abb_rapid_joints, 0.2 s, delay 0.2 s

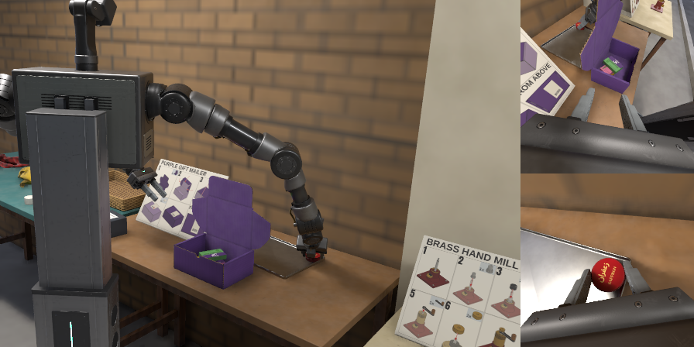R joints 10 68 -94 52 36 3 -71, 317 -743 26, 68 -16 -72, -22 -98 2, 57. L joints 44 5 -63 92 -70 -10 -140, 342 -148 226, -33 -72 -62, -91 41 0, 45. Torso joints 925. Base. Camera -1390 -499 787, 97 -1 -25, 0 -100 5
T_ROB_R: MoveAbsJ [10.1,68.1,-93.9,52.2,36.2,2.5,-70.9], vmax, fine, tool0;
T_ROB_R: g_MoveTo 56.8;
T_ROB_L: MoveAbsJ [43.8,4.5,-62.7,92.4,-70.0,-10.2,-140.5], vmax, fine, tool0;
T_ROB_L: g_MoveTo 45.2;
Set_torso [924.7];
Set_base [0.0,0.0,0.0];

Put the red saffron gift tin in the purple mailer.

T_ROB_R: MoveAbsJ [10.3,70.7,-94.4,56.4,36.4,2.6,-71.8], vmax, fine, tool0;
T_ROB_R: g_MoveTo 48.8;
T_ROB_L: MoveAbsJ [43.8,4.5,-62.7,92.6,-70.0,-10.2,-140.4], vmax, fine, tool0;
Set_base [0.0,-0.1,0.0];
